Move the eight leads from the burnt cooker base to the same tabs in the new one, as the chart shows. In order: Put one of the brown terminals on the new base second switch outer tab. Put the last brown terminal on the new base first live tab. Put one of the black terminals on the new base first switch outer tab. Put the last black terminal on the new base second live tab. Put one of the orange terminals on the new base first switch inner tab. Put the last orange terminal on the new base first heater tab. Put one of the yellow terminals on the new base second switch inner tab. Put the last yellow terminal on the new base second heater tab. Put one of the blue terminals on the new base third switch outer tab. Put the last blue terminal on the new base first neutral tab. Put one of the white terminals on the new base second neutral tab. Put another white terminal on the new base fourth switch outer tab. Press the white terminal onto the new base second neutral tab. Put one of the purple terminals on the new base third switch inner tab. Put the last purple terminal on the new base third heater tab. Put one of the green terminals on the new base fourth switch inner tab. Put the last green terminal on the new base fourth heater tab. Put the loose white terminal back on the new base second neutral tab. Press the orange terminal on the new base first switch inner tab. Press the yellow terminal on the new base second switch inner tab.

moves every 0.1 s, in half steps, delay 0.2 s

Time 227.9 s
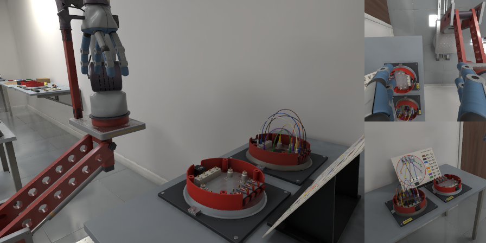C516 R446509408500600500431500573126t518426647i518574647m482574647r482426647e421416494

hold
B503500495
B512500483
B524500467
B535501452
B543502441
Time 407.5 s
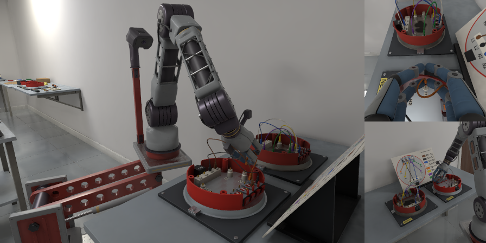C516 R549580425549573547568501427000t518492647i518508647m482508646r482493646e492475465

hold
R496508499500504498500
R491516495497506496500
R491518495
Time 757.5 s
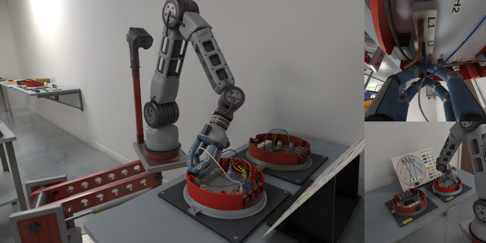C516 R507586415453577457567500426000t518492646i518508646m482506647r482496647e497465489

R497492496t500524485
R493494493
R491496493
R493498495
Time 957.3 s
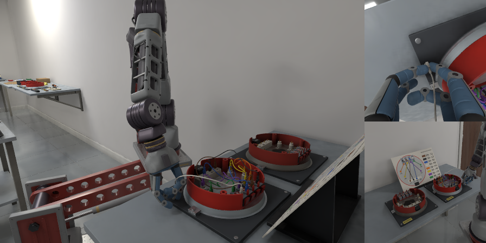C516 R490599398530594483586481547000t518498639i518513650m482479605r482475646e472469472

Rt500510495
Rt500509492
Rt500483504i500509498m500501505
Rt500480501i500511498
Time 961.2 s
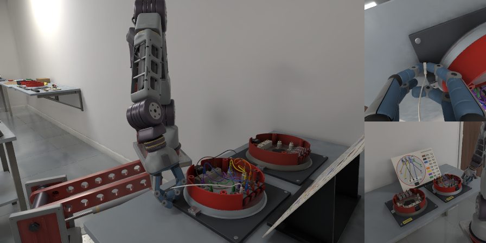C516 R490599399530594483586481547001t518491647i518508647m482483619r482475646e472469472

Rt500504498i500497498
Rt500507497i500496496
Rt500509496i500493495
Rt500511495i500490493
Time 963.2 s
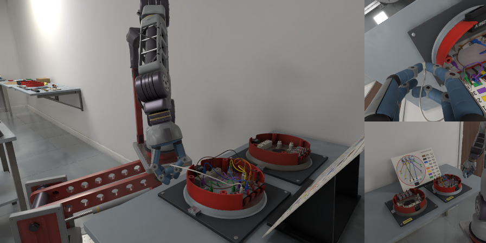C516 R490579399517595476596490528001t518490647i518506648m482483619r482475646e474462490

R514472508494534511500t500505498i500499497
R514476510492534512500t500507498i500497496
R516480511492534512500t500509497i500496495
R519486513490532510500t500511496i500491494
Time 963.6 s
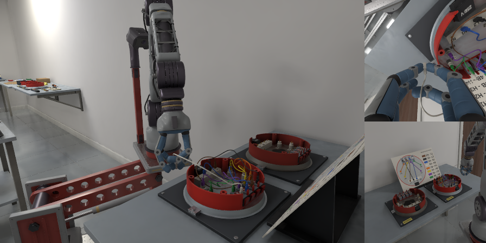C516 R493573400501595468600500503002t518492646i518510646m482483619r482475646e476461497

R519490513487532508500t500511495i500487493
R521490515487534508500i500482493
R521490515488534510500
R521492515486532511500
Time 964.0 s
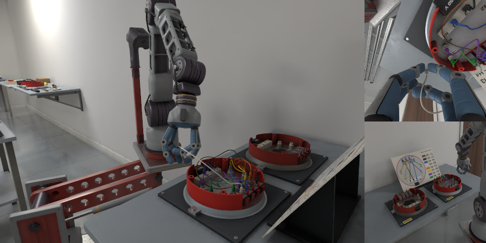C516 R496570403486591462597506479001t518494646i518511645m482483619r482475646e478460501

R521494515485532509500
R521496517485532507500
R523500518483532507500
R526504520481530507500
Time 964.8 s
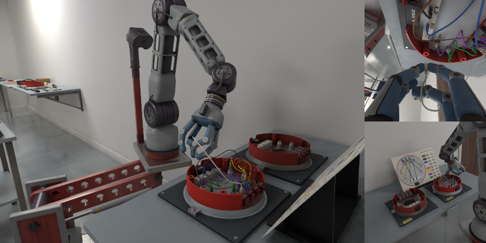C516 R506570411456577454577506436001t518494646i518510646m482483619r482475646e488462498

R517530515489514504500
R512530512492510501500
R510524508496506501500
R503512506498504500500
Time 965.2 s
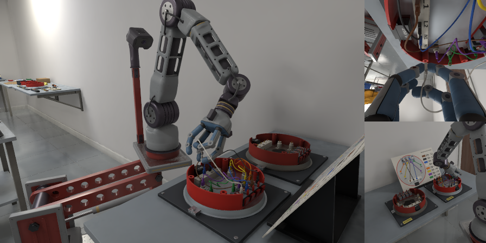C516 R510575414448571452568501427001t518494646i518510646m482483619r482475646e496464493

hold
hold
hold
R489502498
R479506496498500500500
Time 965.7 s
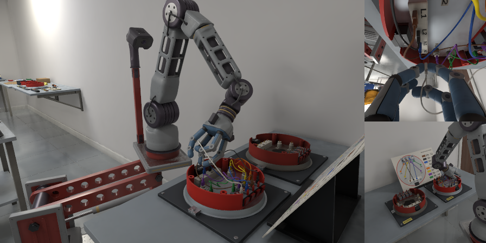C516 R510577415447570452567501426001t518494646i518510646m482483619r482475646e497465492

R475510494
R476516492498500500500
R481524493
R487528496
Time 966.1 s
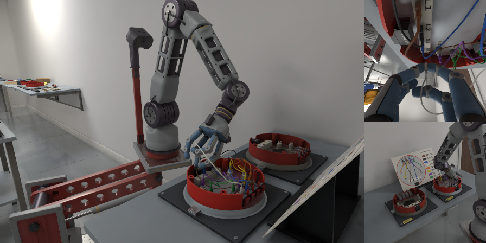C516 R506578414447570452567500426001t518494646i518510646m482483619r482475646e496465491

R493526497
R498524498
R500516500
hold
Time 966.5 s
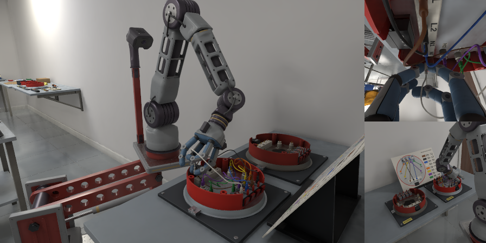C516 R503584413447569452567500426001t518494646i518510646m482483619r482475646e498466487

hold
hold
R502500502
R505502503
R505502503
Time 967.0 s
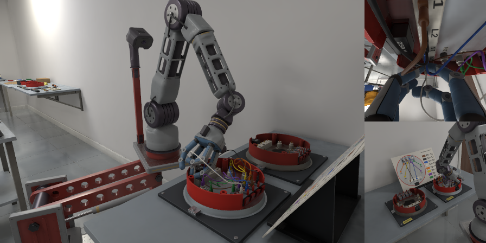C516 R503585413447569451567500426001t518494646i518510646m482483619r482475646e499467487

R504502501
R504502501
hold
R502500502
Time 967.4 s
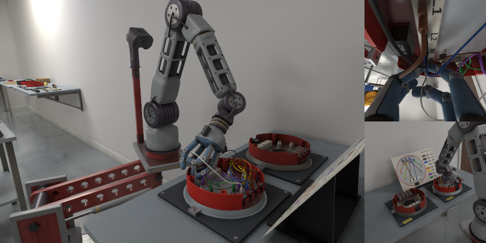C516 R504586414447569451567500426001t518494646i518510646m482483619r482475646e500467487

hold
R502500502
hold
hold
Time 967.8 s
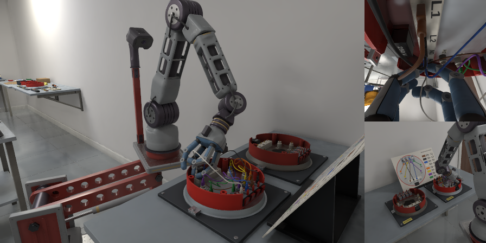C516 R505586414447569451567500426001t518494646i518510646m482483619r482475646e500467487

hold
hold
R503500504
hold
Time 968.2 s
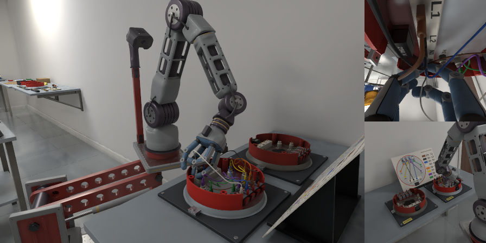C516 R505586414447569451567500426001t518494646i518510646m482483619r482475646e500467487

hold
hold
hold
R502498502
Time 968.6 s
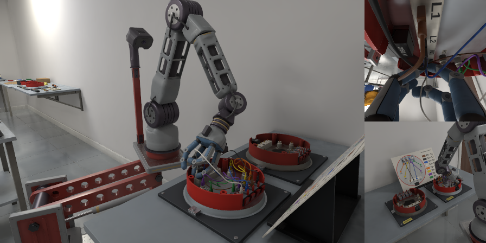C516 R505586414447569451567499426001t518494646i518510646m482483619r482475646e500467487

R500496500498498500500
R500492500
R500490502
R502492502
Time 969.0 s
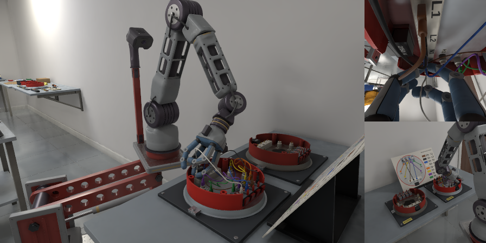C516 R505585414447568450568499426001t518494646i518510646m482483619r482475646e499467488

R505496503
R505498503
R505498505
R505500505
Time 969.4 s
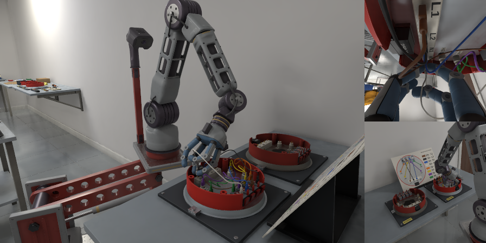C516 R505584415447569450568499426001t518494646i518510646m482483619r482475646e499466488

R505500503
R502500502
hold
hold
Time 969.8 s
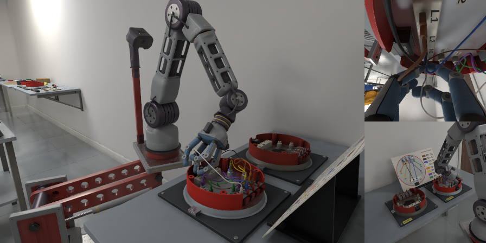C516 R506584415447569450568499426001t518494646i518510646m482483619r482475646e499466489

R500502500
hold
R500502500
R500502500
R500504500
R502502498
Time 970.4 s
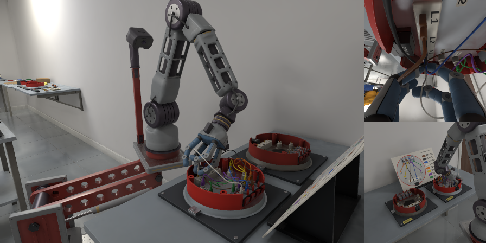C516 R506584415447569450568499426001t518494646i518510646m482483619r482475646e500466489

R500502498
hold
hold
R498500502
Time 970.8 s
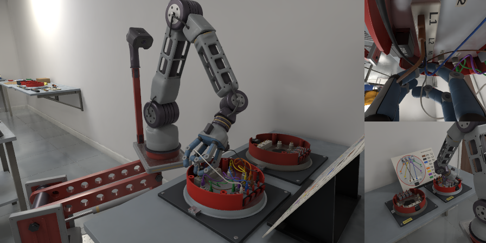C516 R506585415447569450568499426001t518494646i518510646m482483619r482475646e500466488

hold
R498500502
Rt500501499i500493499
Rt501501498i500489498
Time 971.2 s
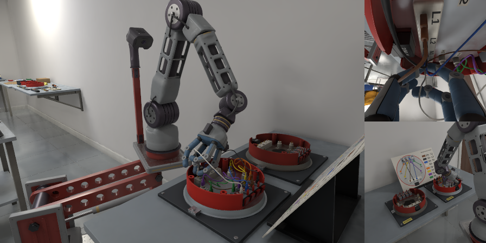C516 R506585415447569450568499426001t518494646i518510646m482483619r482475646e500466488

Ri500485496
Rt501504496i500483494
R498502502t500507496i500480492
Rt499511495i500480490
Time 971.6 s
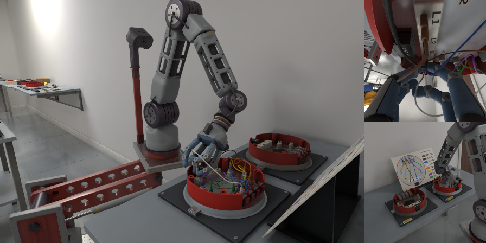C516 R506585415447569450568499426002t519490646i518509647m482483619r482475646e500466489

hold
hold
Rt499505500i500497497
Rt499508499i500495495
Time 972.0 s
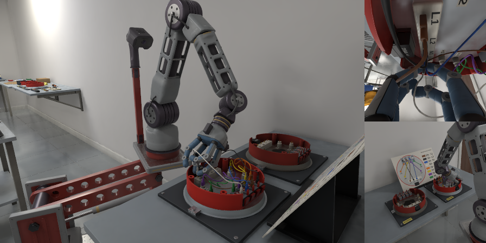C516 R506585415447569450568498426001t519491646i518508647m482483619r482475646e500466489

Rt498510499
Rt499511497i500489493
Rt500510496i500484492
Rt501508494i500480492
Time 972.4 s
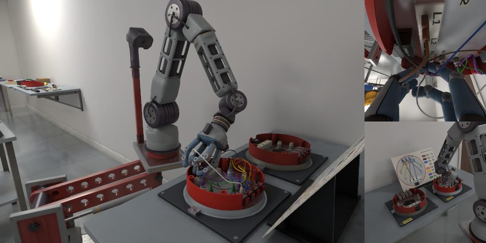C516 R506585416447569450568499426002t517494647i518512646m482483619r482475646e500466489

R502500500
R504500497
R504500497
Rt501501498i500493499
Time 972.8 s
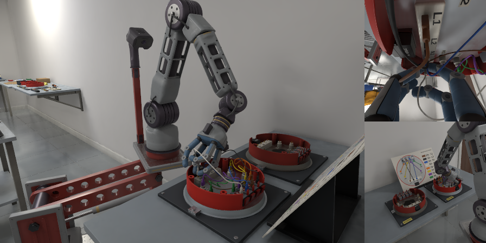C516 R506585416447569450568499426001t518493646i518510646m482483619r482475646e500466488

Rt501503498i500491499
R500502500t502505497i500489498
Rt501508496i500486496
Rt501511496i500484494
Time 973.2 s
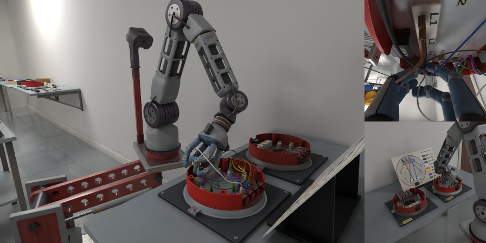C516 R506585415447569450568499426002t519491646i518509647m482483619r482475646e500467488

Rt499513495i500483491
hold
R500502498
R500504498t499503498i500496496
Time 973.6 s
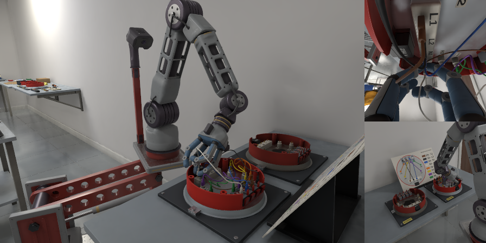C516 R506585415447569450568499426001t519492646i518509648m482483619r482475646e500467488

Rt499505498i500494494
R500506500t500506497i500492494
Rt501508496i500488493
Rt501510496i500485494
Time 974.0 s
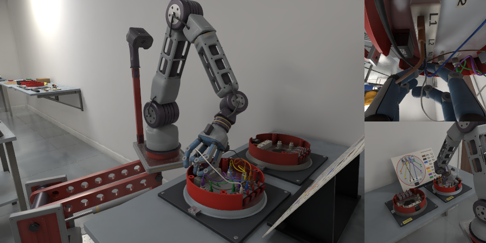C516 R506585415447569450568499426002t518492646i518510645m482483619r482475646e500467488

Rt502511496i500483495
hold
hold
Rt500503498i500497499
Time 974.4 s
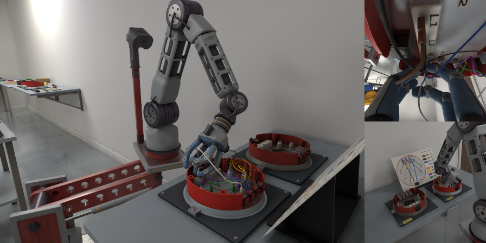C516 R506585415447569450568499426001t518492647i518509646m482483619r482475646e500467488

Rt499505497i500495498m500505509
Rt499507496i500493497m500512512
Rt499509495i500490495m500512512
Rt500511495i500488494m500511510
